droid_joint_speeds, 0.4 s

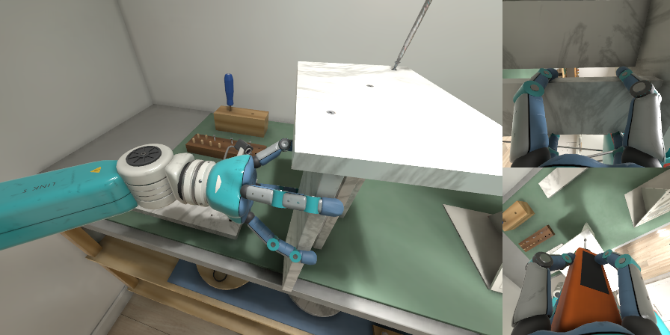R joints 102 39 -73 73 -75 97 42, 512 -108 456, 2 4 -100, -97 -26 -3, 38, tips 0 -28 121, 26 0 122, 0 23 121, -26 0 122. L joints 12 30 -46 105 -60 35 -47, 316 -9 205, 8 -100 2, 69 6 72, 117, tips 0 62 124, 59 0 124, 0 -68 123, -66 0 124. Torso joints 621. Base. Head 16 41. Camera 155 23 383, 72 20 -66, 27 -96 0

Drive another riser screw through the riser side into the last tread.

[-0.01, 0.00, 0.00, 0.01, -0.01, -0.01, 0.00, 0.82, 0.000, 0.000, 0.000, 0.000, 0.000, 0.000, 0.000, 0.000, 0.000, 0.000, 0.000, 0.000, 0.00, 0.00, 0.00, 0.00, 0.00, 0.00, 0.00, 0.19, 0.000, 0.000, 0.000, 0.000, 0.000, 0.000, 0.000, 0.000, 0.000, 0.000, 0.000, 0.000, 0.000, 0.000, 0.000, 0.000, 0.00, 0.00]
